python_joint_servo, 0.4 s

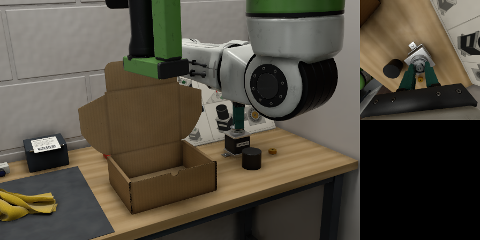R joints -5 92 97 101 89 82 -149, 774 -338 103, 0 0 -100, 81 -59 0, 26. Torso joints 342. Base. Camera -33 482 489, 77 -56 -31, -60 -80 -4
arm.servo_j([-0.090, 1.605, 1.700, 1.756, 1.559, 1.434, -2.604])
arm.gripper.move(0.026)
torso.move(0.342)
base.move(0.000, 0.000, 0.000)

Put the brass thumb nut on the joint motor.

arm.servo_j([-0.091, 1.609, 1.696, 1.758, 1.554, 1.438, -2.606])
arm.gripper.move(0.038)
